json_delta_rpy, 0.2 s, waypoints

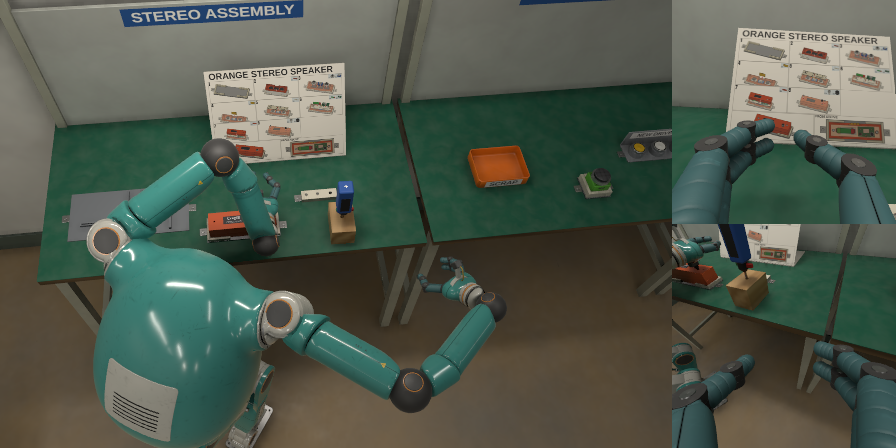R 428 -506 129, 47 66 -58, 82 -57 0, 62, tips 0 -40 145, 12 39 147, -12 39 147. L 513 66 105, 85 53 -7, 53 -85 0, 20, tips 0 19 145, 12 -18 146, -12 -18 146. Base. Camera -384 -491 1591, 49 17 -86, 40 -91 5

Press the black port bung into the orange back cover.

{"right": {"position": {"x": -0.3, "y": -0.2, "z": -0.2}, "thumb": {"thumb_x": 0.0, "thumb_y": -0.2, "thumb_z": 0.0}, "index": {"index_x": 0.0, "index_y": -0.1, "index_z": 0.0}, "middle": {"middle_x": 0.0, "middle_y": -0.1, "middle_z": 0.0}}, "left": {"position": {"x": -0.3, "y": -0.1, "z": 0.0}, "rotation": {"roll": -0.1, "pitch": 0.1, "yaw": 0.0}, "thumb": {"thumb_x": 0.0, "thumb_y": -0.2, "thumb_z": 0.2}, "index": {"index_x": 0.0, "index_y": -0.4, "index_z": 0.1}, "middle": {"middle_x": 0.0, "middle_y": -0.4, "middle_z": -0.3}}, "base": {"forward": 0.1, "left": -0.1, "turn_left": 0.0}}
